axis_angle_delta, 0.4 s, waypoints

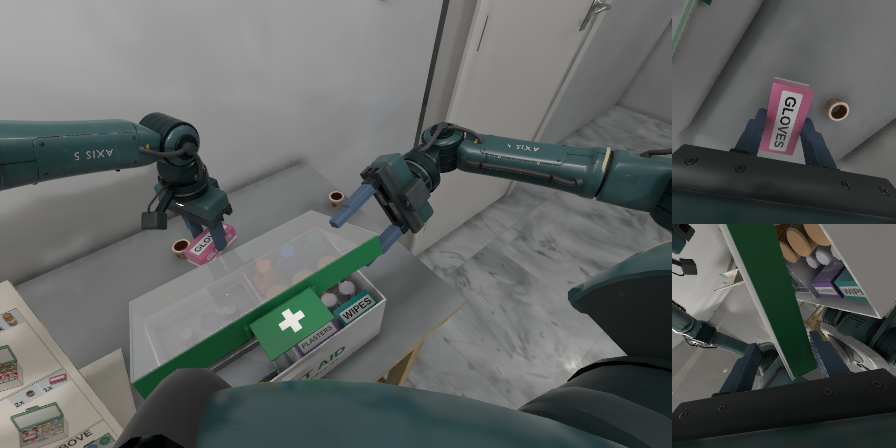R 360 -164 214, -38 89 -24, -46 -41 -79, 62. L 550 36 100, 2 2 -100, 75 66 2, 42. Base. Head -22 47. Camera 103 -30 555, 63 -26 -73, -38 -92 0

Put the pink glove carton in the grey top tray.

right position: 4.3 0.8 3.8; rotation: 0.02 0.94 -0.34 21.3; gripper: 6.2
left position: -2.6 8.1 7.1; rotation: 0.00 0.05 -1.00 11.3; gripper: 3.8
base: 0.0 0.0 0.0
head: 0.1 0.0
